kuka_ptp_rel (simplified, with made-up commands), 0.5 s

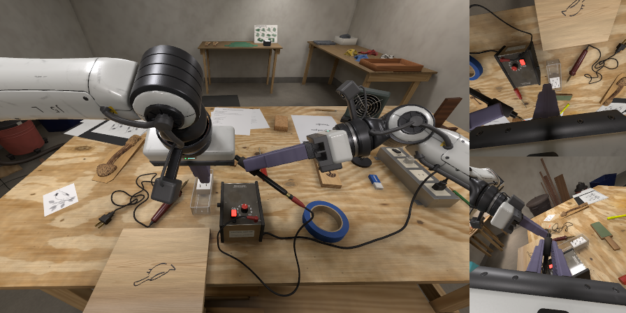R joints 61 54 -54 111 -60 51 -12, 449 -36 215, 9 92 -38, 83 -28 -49, 18. L joints 107 27 -90 117 -99 90 -89, 454 66 171, 44 1 -90, -2 100 0, 0. Torso joints 390. Base. Head 0 39. Camera 156 0 470, 78 0 -63, 0 -100 0

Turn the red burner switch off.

R: PTP_REL {A1 -11.34, A2 5.87, A3 11.88, A4 1.28, A5 1.81, A6 -6.59, A7 -34.90}
R: GRIP(0.0)
L: PTP_REL {A1 -4.56, A2 -12.64, A3 -6.15, A4 0.10, A5 -6.95, A6 -2.31, A7 13.76}
L: GRIP(0.2)
